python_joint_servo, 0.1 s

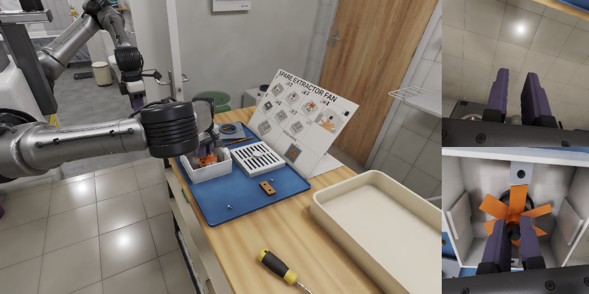R joints 104 30 -116 98 -80 70 -42, 539 -139 77, 0 0 -100, -97 -26 0, 14. L joints 127 28 -114 128 114 -68 95, 361 79 200, 0 0 -100, 11 -99 0, 18. Torso joints 380. Base. Camera 282 -810 598, 35 74 -57, 90 -43 1
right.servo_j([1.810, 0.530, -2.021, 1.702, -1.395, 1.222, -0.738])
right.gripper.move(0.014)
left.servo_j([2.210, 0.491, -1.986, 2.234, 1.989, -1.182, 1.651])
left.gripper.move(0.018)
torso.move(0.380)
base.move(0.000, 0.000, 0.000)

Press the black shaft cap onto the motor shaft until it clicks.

right.servo_j([1.799, 0.527, -2.026, 1.701, -1.405, 1.212, -0.734])
right.gripper.move(0.000)
left.servo_j([2.211, 0.492, -1.986, 2.235, 1.989, -1.182, 1.652])
